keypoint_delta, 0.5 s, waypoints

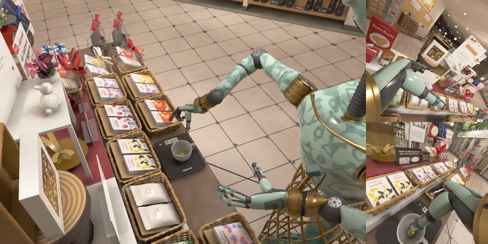R -36 855 862, -37 87 -34, -69 -1 72, 61, tips 13 -11 103, 12 89 103, 5 37 62. L 116 583 414, -50 15 85, 84 -17 52, 81, tips 13 10 103, 18 -89 104, 3 -89 105. Camera 1046, -1 70 72, 100 2 0

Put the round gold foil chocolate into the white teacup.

done
